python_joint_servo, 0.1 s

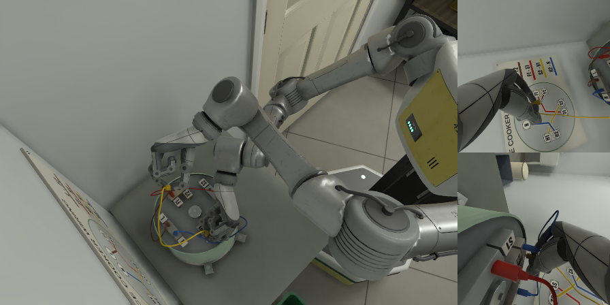R joints 44 19 -36 99 58 -51 -80, 718 80 928, 77 37 -52, -43 90 2, 0, tips 18 40 122, 19 60 123, 7 48 68, -11 46 61. L joints 108 26 -96 86 49 -90 41, 772 22 1157, 34 77 -54, -91 40 0, 0, tips 18 -40 122, 19 -62 123, 7 -49 67, -11 -47 60. Torso joints 682. Base. Camera 682 291 1820, -7 -44 -90, -98 21 -2
right.servo_j([0.775, 0.327, -0.631, 1.719, 1.005, -0.896, -1.395])
right.gripper.move(0.000)
right.move_thumb(0.018, 0.040, 0.122)
right.move_index(0.019, 0.060, 0.123)
right.move_middle(0.007, 0.048, 0.068)
right.move_ring(-0.011, 0.046, 0.061)
left.servo_j([1.887, 0.461, -1.672, 1.494, 0.862, -1.571, 0.713])
left.gripper.move(0.000)
left.move_thumb(0.018, -0.040, 0.122)
left.move_index(0.019, -0.062, 0.123)
left.move_middle(0.007, -0.049, 0.067)
left.move_ring(-0.011, -0.047, 0.060)
torso.move(0.682)
base.move(0.000, 0.000, 0.000)

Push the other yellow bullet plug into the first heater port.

right.servo_j([0.769, 0.325, -0.637, 1.707, 1.009, -0.887, -1.407])
right.move_thumb(0.023, 0.076, 0.100)
right.move_index(0.027, 0.028, 0.096)
right.move_middle(0.007, 0.048, 0.069)
left.servo_j([1.886, 0.460, -1.672, 1.490, 0.862, -1.568, 0.711])
left.move_thumb(0.014, -0.050, 0.118)
left.move_index(0.021, -0.053, 0.119)
left.move_middle(0.007, -0.048, 0.068)
